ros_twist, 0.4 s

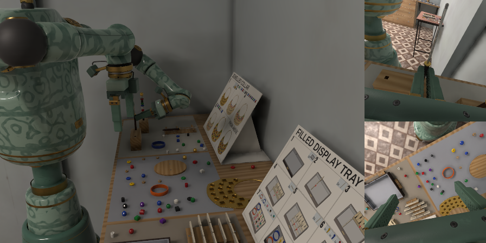R 364 -183 286, 0 0 -100, 0 100 0, 110. L 250 368 110, -91 -23 -34, -24 97 0, 7. Base. Camera 651 -1083 591, -13 94 -32, 99 13 -4

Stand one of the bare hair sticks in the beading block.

right_twist: {linear: {x: 0.000, y: 0.000, z: 0.000}, angular: {x: 0.00, y: 0.00, z: 0.00}}
right_gripper: {position: 0.110}
left_twist: {linear: {x: 0.000, y: -0.001, z: -0.073}, angular: {x: 0.00, y: 0.00, z: 0.00}}
left_gripper: {position: 0.000}
cmd_vel: {linear: {x: 0.000, y: 0.000}, angular: {z: 0.000}}
